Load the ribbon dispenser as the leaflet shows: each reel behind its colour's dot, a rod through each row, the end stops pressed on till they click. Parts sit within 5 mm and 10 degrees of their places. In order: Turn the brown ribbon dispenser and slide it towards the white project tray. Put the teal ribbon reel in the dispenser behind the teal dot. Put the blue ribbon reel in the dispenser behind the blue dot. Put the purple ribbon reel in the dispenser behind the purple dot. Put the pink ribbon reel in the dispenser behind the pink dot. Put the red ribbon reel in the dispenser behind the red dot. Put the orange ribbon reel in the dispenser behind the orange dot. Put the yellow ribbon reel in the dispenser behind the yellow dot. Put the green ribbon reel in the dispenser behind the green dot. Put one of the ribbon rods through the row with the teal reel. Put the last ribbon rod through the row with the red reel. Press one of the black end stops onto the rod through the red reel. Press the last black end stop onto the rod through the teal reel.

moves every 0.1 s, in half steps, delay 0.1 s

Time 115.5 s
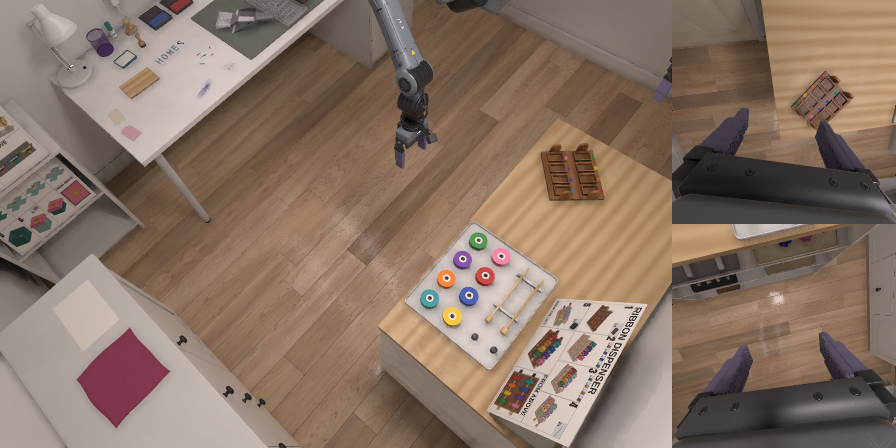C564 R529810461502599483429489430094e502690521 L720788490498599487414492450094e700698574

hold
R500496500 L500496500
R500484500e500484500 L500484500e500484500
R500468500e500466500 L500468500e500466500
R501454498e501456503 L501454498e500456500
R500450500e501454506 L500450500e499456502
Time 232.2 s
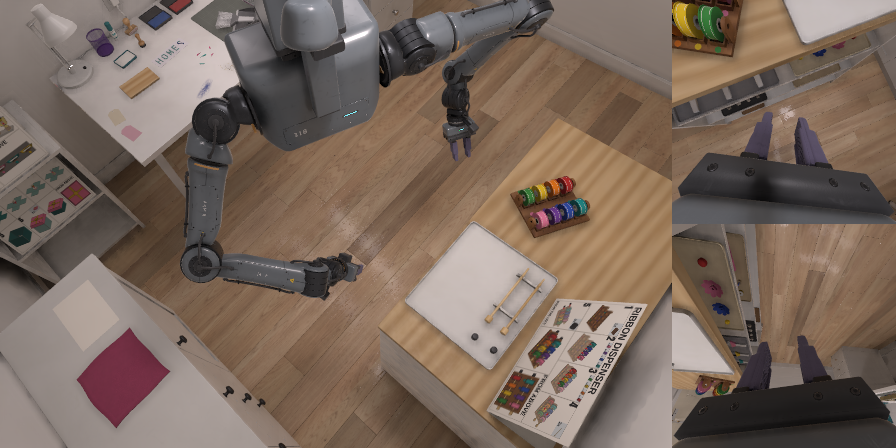C564 R482849385530587540411510545038e393760360 L573841479515588454403505478033e600716505

R566528512510504511500e592512505 L418504549494536501500
R540518505e558506507 L412500550495538504500
R518508502502502501500 L413498548494536506500
L412498547491534506500
R502502501500500500500 L417496543491532506500
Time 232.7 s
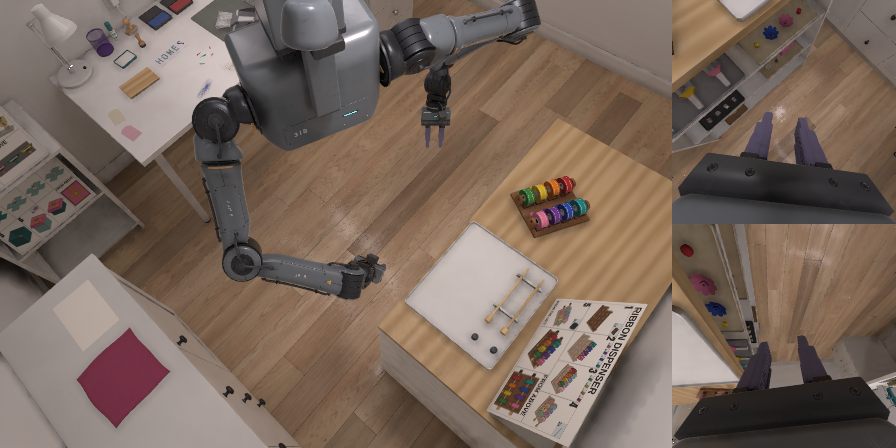C564 R498855388525586545413500548038e414764362 L550841493496585448401503513033e597726509

R502500501 L432496534491526506500e486532507
L451496523494518506500e491524503
L470498514496510502500
L487500508499504502500
hold
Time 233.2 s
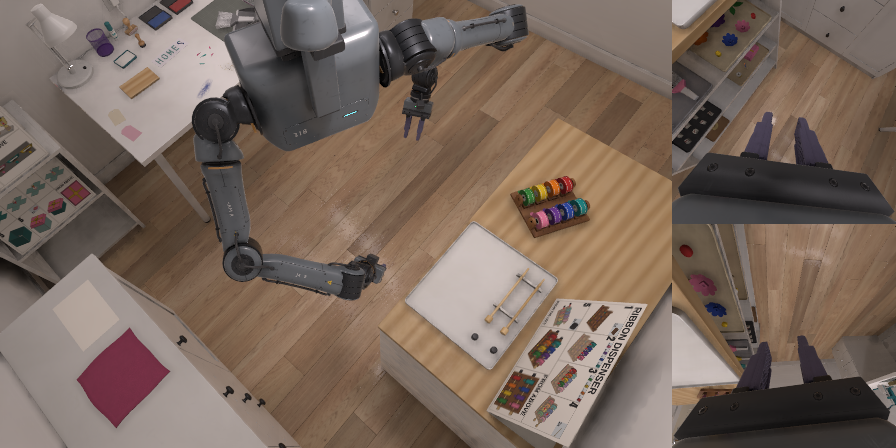C564 R498855388525586545413500549038e414764362 L533840501481581445406501534033e593734511

hold
hold
hold
B503503498
B508510496
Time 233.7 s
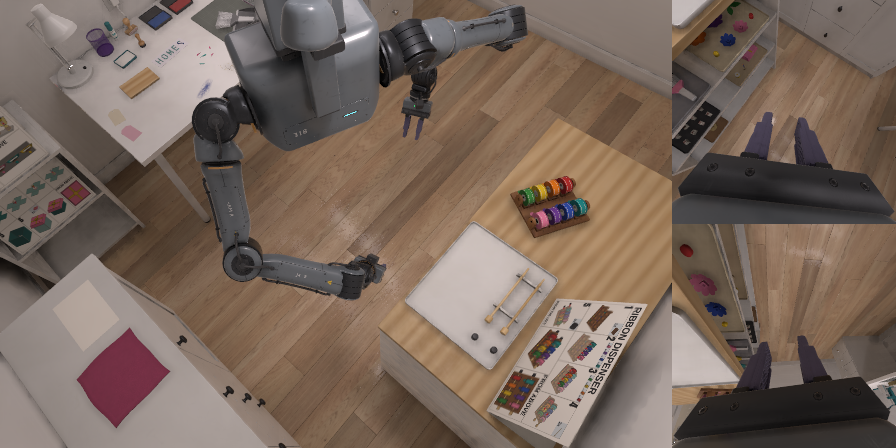C564 R498855388525586545413500549038e414764362 L533840501480581445406500534033e593734511

B514518493
B519525490
B523531487
B528537484
B532542482
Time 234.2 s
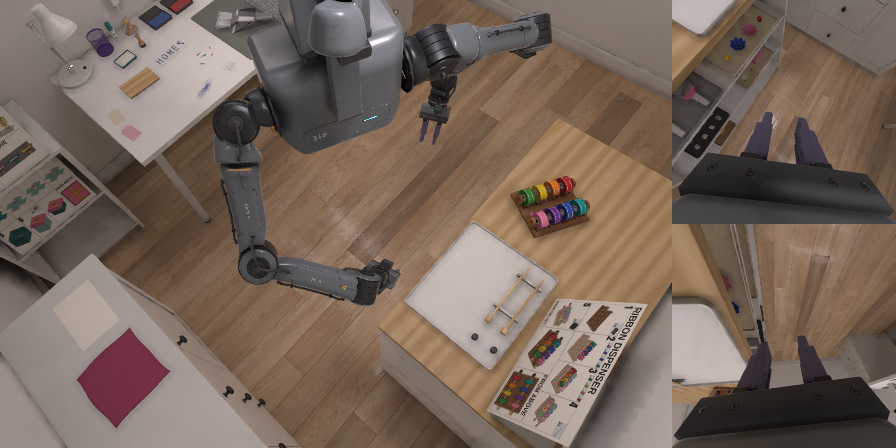C564 R510855382527586544414500552038e424764359 L550840494478581446407500538033e608734503

B536546481
B538549479
B540552478
B541553478
B541554478
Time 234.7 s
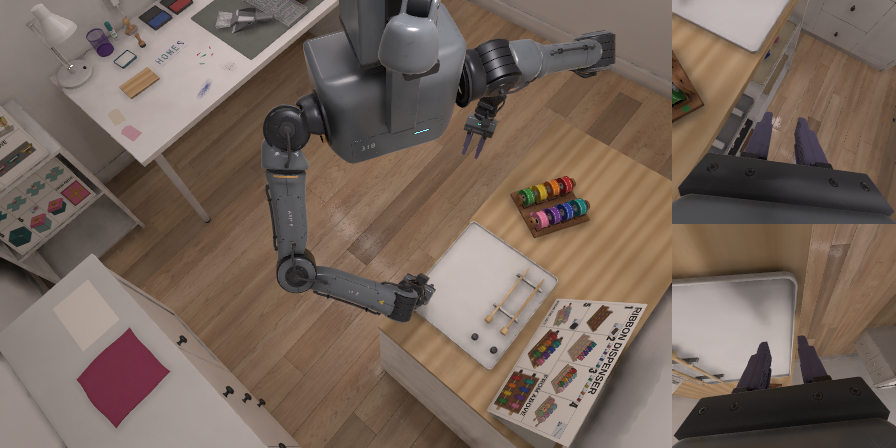C564 R537855369530586542419500558038e448764353 L586840477474581448411500545033e642734482

B541553477
B540551478
L498500499 B538549479
B535546481
B531541483
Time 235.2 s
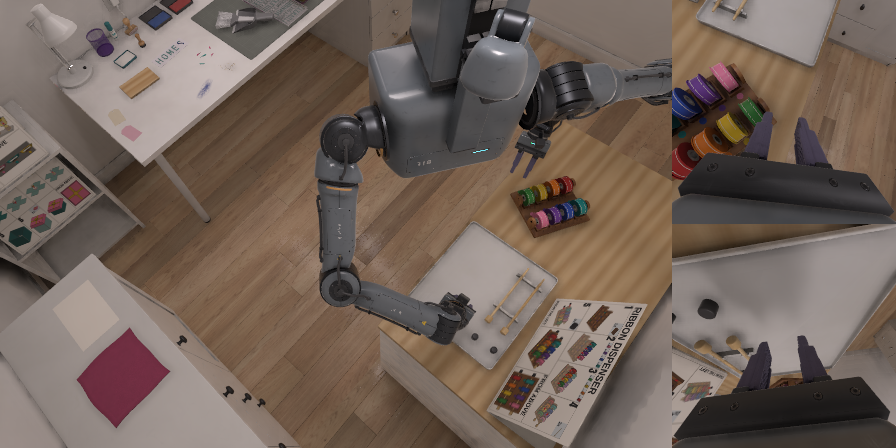C564 R564855352534586539424500565038e474764344 L622840456469581450415500552033e679734456

B527536485
B523530487
B518524490
R497500501 B513517493
B508510495
